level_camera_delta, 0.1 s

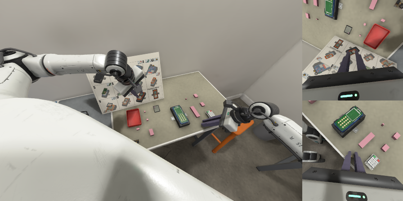R 310 540 256, -35 90 24, 56 0 83, 13. L -69 416 375, 15 93 35, -66 36 -66, 22. Base. Head 28 52. Camera 558, 0 79 62, 100 0 0

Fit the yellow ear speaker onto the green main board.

R498482502500500500498 L500500500 B500500500
